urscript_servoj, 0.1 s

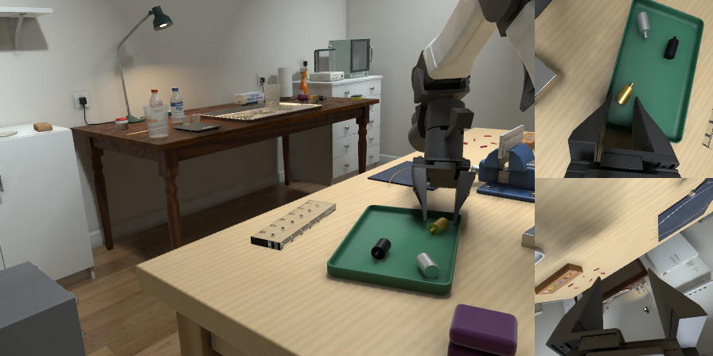R joints -10 -41 141 36 79 14, 296 -300 967, 70 6 -71, 23 93 30, 75. L joints 42 38 91 82 104 -21, 289 171 876, -21 50 -84, 92 39 0, 36. Camera 42 768 1115, 68 -68 -27, -72 -69 -5
servoj([-0.1804, -0.7188, 2.4655, 0.6335, 1.3848, 0.2517]) # right
rq_move(0) # right
servoj([0.7271, 0.6571, 1.5815, 1.4290, 1.8068, -0.3747]) # left
rq_move(131) # left

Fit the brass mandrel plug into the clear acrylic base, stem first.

servoj([0.7215, 0.6636, 1.5986, 1.4064, 1.8055, -0.3747]) # left
